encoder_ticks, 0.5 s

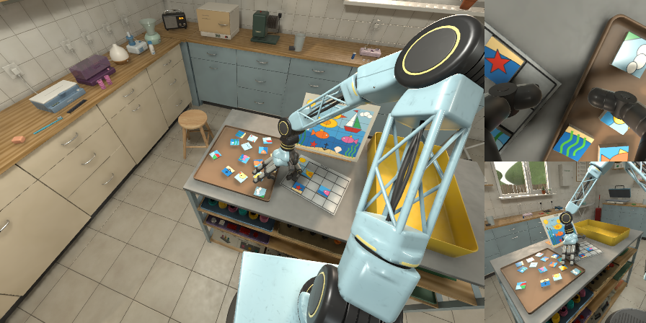R joints 19 43 37 116 -29 46 -63, 565 103 56, -25 1 -97, -16 99 5, 49, tips 0 -38 159, 30 125 157, 0 35 161, -30 124 157. Torso joints 579. Base. Camera 16 214 844, 62 8 -78, 14 -99 0
2268,2537,2467,3367,1716,2576,1330,49,0,-38,159,30,125,157,0,35,161,-30,124,157,579,0,0,2048

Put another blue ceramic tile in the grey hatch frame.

2100,2540,2414,3323,1879,2484,1717,50,0,-37,159,30,125,157,0,35,161,-30,124,157,579,0,0,2048
